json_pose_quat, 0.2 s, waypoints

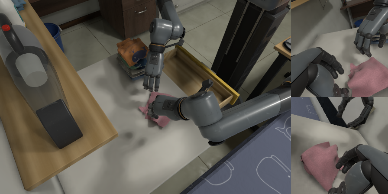R 523 6 821, 2 3 -100, 77 63 4, 46, tips 17 16 124, 26 78 125, 6 78 125, -15 78 121. L 603 163 882, -22 -14 -97, -54 84 0, 32, tips 17 -22 123, 26 -71 125, 6 -71 124, -15 -71 121. Base. Camera 879 423 1496, -34 -47 -82, -81 58 0
{"right": {"position": [0.523, 0.006, 0.821], "rotation": [0.004, 0.427, 0.904, 0.019], "gripper": 0.046, "thumb": [0.017, 0.016, 0.124], "index": [0.026, 0.078, 0.125], "middle": [0.006, 0.078, 0.125], "ring": [-0.015, 0.078, 0.121]}, "left": {"position": [0.603, 0.163, 0.882], "rotation": [0.125, 0.279, -0.951, 0.037], "gripper": 0.032, "thumb": [0.017, -0.022, 0.123], "index": [0.026, -0.071, 0.125], "middle": [0.006, -0.071, 0.124], "ring": [-0.015, -0.071, 0.121]}, "base": [0.000, 0.000, 0.000]}

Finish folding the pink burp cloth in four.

{"right": {"position": [0.527, 0.013, 0.806], "rotation": [0.003, 0.431, 0.902, 0.014], "gripper": 0.047, "ring": [-0.015, 0.079, 0.121]}, "left": {"position": [0.600, 0.185, 0.887], "rotation": [0.144, 0.266, -0.952, 0.039], "gripper": 0.034, "thumb": [0.017, -0.021, 0.124], "index": [0.026, -0.072, 0.125], "middle": [0.006, -0.073, 0.124], "ring": [-0.015, -0.073, 0.121]}}
